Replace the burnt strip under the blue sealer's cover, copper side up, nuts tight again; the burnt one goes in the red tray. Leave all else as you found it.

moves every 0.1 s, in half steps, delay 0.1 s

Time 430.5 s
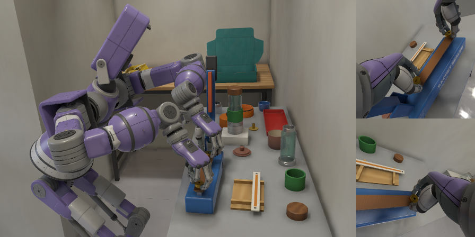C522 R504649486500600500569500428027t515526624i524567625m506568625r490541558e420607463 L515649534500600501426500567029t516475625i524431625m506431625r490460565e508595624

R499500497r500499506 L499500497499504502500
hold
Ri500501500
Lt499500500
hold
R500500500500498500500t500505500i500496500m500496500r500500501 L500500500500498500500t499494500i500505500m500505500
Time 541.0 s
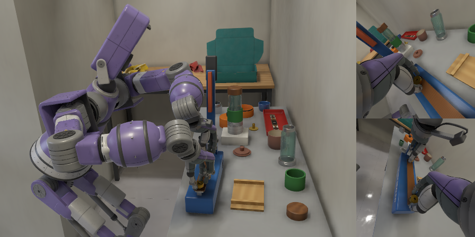C522 R504649486500600501560500580028t515526624i524568625m506569626r490540566e419607463 L515650534500600500446500416028t516475624i524432626m506432625r490460566e494595586

hold
R500500500500502500500t500504500i500496500m500494499 Lt499496501i500507500m501505500
R500500500498504499500 L500500500500504500500
R500500500498508499500i500496500m500495500 L500500500500510500500t500495500i500507499m500505500
R500500500500514500500t500498500i500496500m500501500 L500500500500514500500t500498499i500503499m500501499
R500502500502524501500i500496500m500501500 L500500500500522500500t501492498i499506499m500503499
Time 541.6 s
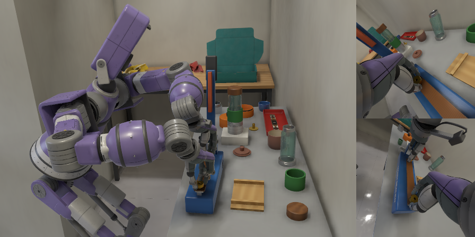C522 R504649486500600500562500578023t515527624i524564625m507565625r490540566e419607463 L515650534500600500443500418022t515473625i524436626m507436626r490460566e494595587

R500502500500536500500t501501500i499500500m500499500 L500500500500536500500t501487497i498508498m500505498r500500497
R498500499500560500500t501507499i499499499m500496499 L500500500499562502500t501484496i498510497m500506498e524492544
R498500499500584500500t501511498i499497499m500494498r500500497 L500500500499584502500r500500497
R500500500500592500500t501513497i499493498m499493497 L500500500500592500500t500484496i499510497m500507498r500500497e529480571
R500498500500592500500t501513497i499492498m499492497r500500497 L500500500500590500500
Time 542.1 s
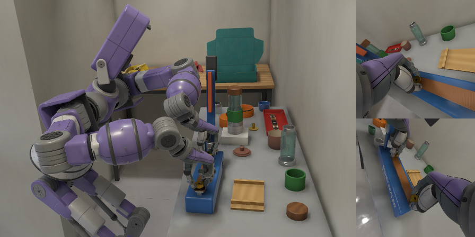C522 R504650485499600500591501542021t515528624i524564625m507564625r490540565e411606461 L515650534500600500412500452020t516471625i524437626m506437625r490459563e499593597

R500498500500596500500r500500497 L500500500500594500500r500500497
R500500500500600500500 L500500500499598502500
R500500500500600500500r500500497e546474510 L500500500499600502500t500484495r500499497
R501498498500606500500r500500497 L497500501499604502500
R501498498498588499500 L497500501500586500500
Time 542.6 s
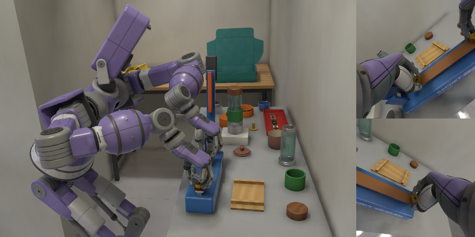C522 R504650486500600501590501456020t514529624i524563625m506564625r490540560e414603462 L515650534500600500408500539019t515471625i525437626m507437626r490459559e506593618

R500498500498548499500r500501498 L500500500498546499500t500485496m499507497r500499498
hold
Rt502508497i499496498m500495498r500501498
Rt501509497i499495498r500501499
R500498500500498500500t501505499i499497499m500497499 L500500500502498501500t500492498i499506499m500504499
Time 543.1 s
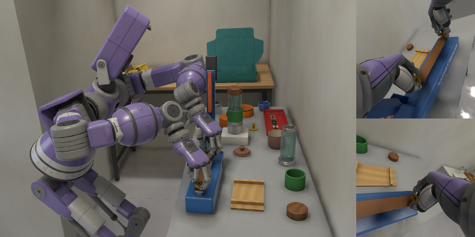C522 R504650486500600500565500424020t515529624i524563625m506564625r490541557e423600465 L515650534501600500430501571019t515471625i525437626m506437625r490458556e508596627

R500498500500494500500t500501500i500499500m500499500r500500501 L498500499502494501500t500499500i500501500m500501500
R500498500500484500500t500499500i500501500m500501500r500499501 L498500499500484500500t500501500i500499500m500499500
R500500500500470500500t500499500i500501500m500502500 L499500502500468500500t500501500i500498500m500498500e495484479
R500500500500448500500t499498500i500502500m500503500 L499500502500448500500t500501500i500497500m500498500
R498500499502420501500t500498500i500503500m500503500 L500500500500420500500t501502500i500497500m500498500
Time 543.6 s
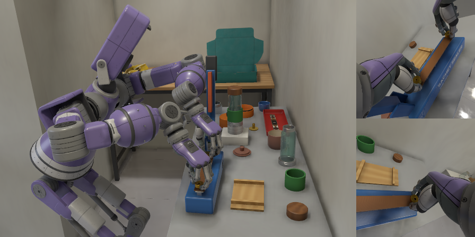C522 R504650485500600500574500433023t515527624i524564625m506565625r490541557e420601464 L515650534500600500421500561023t515473625i525435626m506435626r490458556e508595625

R498502499502404501500 L499502497500404500500t500503499i499495499m500496499r500501503e481486416
R499500497501404498500i500502500r500500503 L499500497500404500500t500502499i499497499m500498499r500502506
R500500500501406498500m500501500r500499505 L500500500503406499500i499499499r500502506
R502500501501408498500i500501500r500499506 L500500500503408499500r500501506e470502419
R501500498501410498500r500500505 L500500500500410500500r500500504
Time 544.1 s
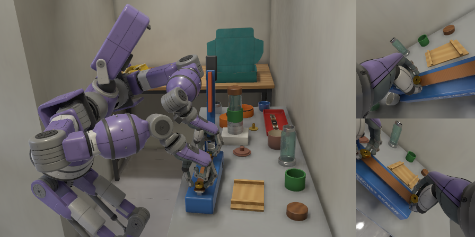C522 R504650486499600500600501509028t515525624i524568625m506568625r490541560e409606461 L515650534500600500401500483029t515475624i524431625m506432625r490460561e503593604

R501500498500404500500 L500500500500404500500r500500503
R500500500500398500500r500500502e561502509 L500502500502400501500r500500502e462516426
R501500503501428498500 L501500498503432499500
R501498503501470498500 L500498500501472498500
hold
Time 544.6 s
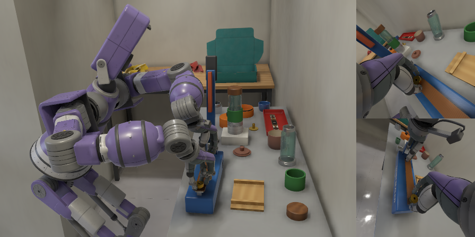C522 R504650485500600500562500579029t515525624i524568625m506568626r490540565e419607463 L515650534500600500444500417029t515475624i524431625m506432625r490460566e494596587

hold
hold
hold
hold
L501500498
hold
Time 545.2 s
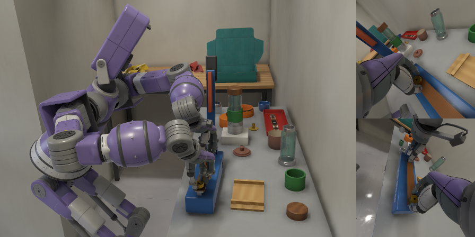C522 R504650486500600500560500580029t515525624i524568625m506568626r490540566e419607463 L515650535500600500446500416029t515475624i524431625m506432625r490460566e494596586

hold
hold
R500500500500502500500t500504500i500496500m500495500 L500500500500502500500t500497500i500504500m500504500e497490501
R500500500500504500500t500505500 L500500500500506500500t500496500i500505500e499490502
R498500499500508500500i500496500m500495500 L500500500500510500500i500505500m501504500
R500500500500514500500t500499500i500496500m500494500 L500500500500514500500t500497500i500505500m501505500
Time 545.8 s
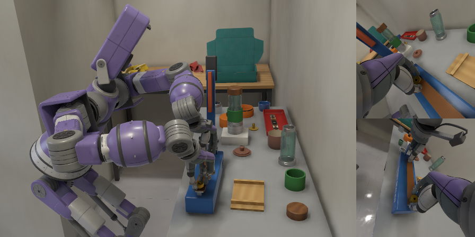C522 R504650486500600500561500579024t515527624i524565625m506565626r490540566e419607463 L515650534500600500444500417024t515473624i524434625m506434625r490460566e494595586

R500502500500524500500i500495500m500499500 L500500500500522500500t500499500i499501500m500501500
R500502500500536500500i500495500 L500500500500536500500t500493499i499503499m500503499r500500499
R499502497499560502500t501508498i499500499m500497498 L500500500499560502500t501487497i499505498m499504498r500500497e527498548
R499500497499582502500t501513497i499497498m500493497r500500498 L500500500499582502500t501486496i499507498m500505497
R500500500500594500500t501516497i498494498m500491497r500500497e465488498 L502500501500592500500t500486496i499508498m500507497r500500497e529478571
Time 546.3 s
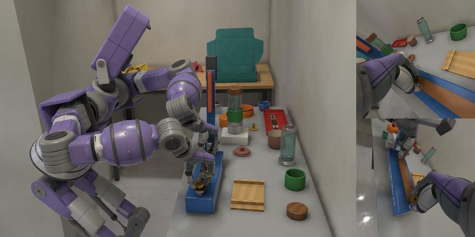C522 R504650486499600500582501557022t515526624i524562626m506564626r490540566e413607462 L515650534500600500422500438021t516472624i524436625m506436625r490460565e498594593

R500500500501594498500t501514497i499492498m500491497 L500500500500592500500i499508498r500500497
R500500500501596498500r500500497 L500500500500594500500m500506498
R500500500500598500500r500500497 L500500500499596502500r500500497
R500500500499600502500e551476511 L500500500499600502500
R500500500499602502500r500500497 L500500500499602502500r500499497
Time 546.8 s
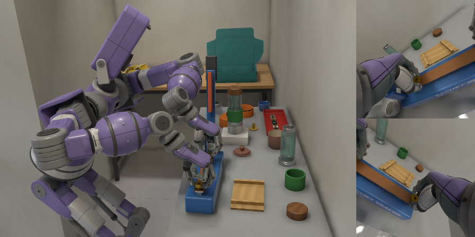C522 R504650486500600501596500472019t515529624i524563625m506563626r490540561e411604462 L515650534500600501402500521019t516471624i524437625m506437625r490460560e505592613

R500500500498588499500e565474518 L500500500498586499500
R500500500498546499500i498493498r500501497 L500500500498544499500
Lr500499498
hold
Rt501511497i499494498r500501499
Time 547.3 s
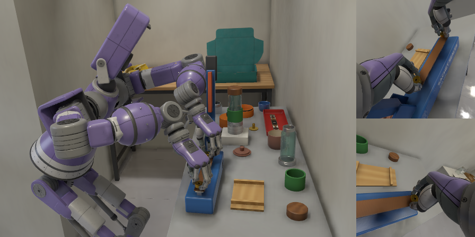C522 R504650485501600500566500425019t515529624i524562625m506563626r490541557e422599465 L515650534501600500430500571019t516471624i524437625m506437625r490459557e508596627

Rt501506498i499497499m500496498 Lt500492498i499504499m500503499
R500500500500496500500t500501500i500499500m500499500r500500501 L500500500500494500500t500499500i500501500m500501500r500500501
R500500500500484500500t500499500i500501500m500501500r500499501 L500500500500484500500t500501500i500499500m500499500
R500498500502468501500t500499500i500502500m500502500 L500500500500470500500t500501500i500498500m500498500
R500500500502446501500t500498500i500502500m500502500 L500500500502446501500t500502500i500498500m500498500
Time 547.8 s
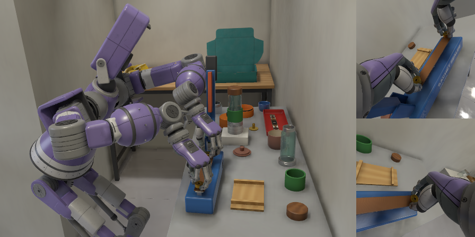C522 R504650485500600500572500430022t515527625i524564626m506564626r490541557e421599464 L515650534500600500424500565023t515473624i524436626m506435625r490458557e508595626

R500500500500420500500t500498500i500503500m500503500 L500500500502420501500i500498500m500498500e486482432
R498502499500406500500t500497500i500503500m500503500 L498500499500406500500t500502500
R498500499501402498500t500499500i500503500m500503500r500500501e458514494 L498500499501402498500t500501500i500498500m500498500r500501503e475488413
R500500500501406498500m500502499r500499504 L501500498501406498500r500501505
R501498498501410498500t500501500r500499506 L500498500501408498500r500501506e471502422
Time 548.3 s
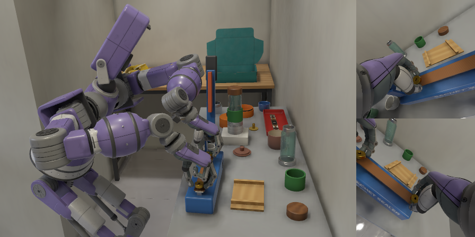C522 R504650486500600500600500500029t515524625i524568625m506569626r490541558e409604462 L515650534500600500400500493027t515475624i524433626m506433625r490459558e504592609

R501500498500408500500m500500499r500499506 L500500500500406500500r500501506
R501500498500406500500r500500504 L500500500502406501500
R500500500500404500500r500501503 L500502500502406501500e464516430
R501498503501426498500 L500500500501430498500r500500501e468498449
R501500503501468498500r500500501 L501498498499472497500
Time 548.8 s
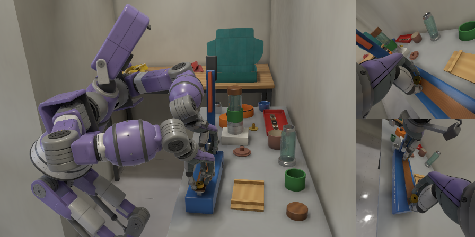C522 R504650485500600500566500575029t515525625i524568626m506569625r490540565e417606462 L515650534499600500441500419028t515475624i524432626m506432625r490460565e496596589

L500498500
L500500500500500500500
hold
hold
R500500500500502500500t500502500i499498500m500499500 L500500500500502500500t500499500i499502500m500501500
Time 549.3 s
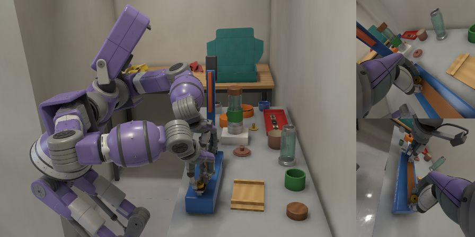C522 R504650486500600500560500580029t515525625i524568626m506569625r490540566e419607463 L515650534500600500446500416028t515475624i524432626m506432625r490460566e494595586

R500500500500504500500t500506500i499494500m500495500 L500500500500506500500t500495500i499506500m500505500
R500500500500508500500 L500500500500510500500
R500500500500514500500t500501500i500494500m500495500 L500500500500514500500t500495500i500506500m500505500
R500500500500524500500i500499499m500495500 L499500502500522500500t500497499i500503499m500501499
R500500500500536500500m500495500 L500500500500536500500t500492498i499505498m500503498r500500499
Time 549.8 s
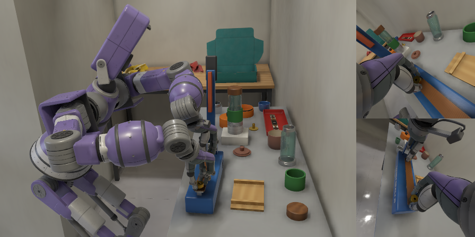C522 R504650486500600500567500575022t514527625i524563626m506564625r490540566e418607463 L515650534500600500439500421022t516473625i524436626m506436626r490460566e495595587

R498500499500558500500t501508498i500497499m500499499e463490494 L500500500500560500500t500486496i499507497m500505498r500500497e525498540
R498500499500580500500t502514497i499494499m500497498r500500497 L500500500500580500500t500485496i499508498m500505498
R500500500500590500500t502514496i499492498m499496497 L499500502499588502500t500485496m500506498r500500497e529484569
R500500500500590500500t502514496i499492498m499494497r500500497 L500500500499588502500r500500497
R500500500500596500500t503515496i499491498m499493497r500500497 L500500500500594500500t499486496
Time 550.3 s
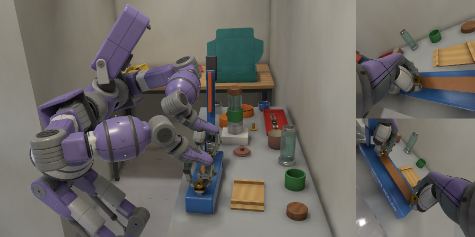C522 R504650485500600500598500520020t514529624i524563625m506564625r490540563e409605461 L515650534500600500403500474019t516471624i524437626m506437625r490460562e501592600

R500500500500600500500r500500497e524480506 L500500500500598500500r500500497
R502500501500602500500r500500497 L500500500499600502500
R502500501500602500500i498491497r500500497 L501500503499602502500r500499497
R500498500500590500500e569474520 L502500501500588500500
R500498500498550499500r500501498 L502500501500548500500
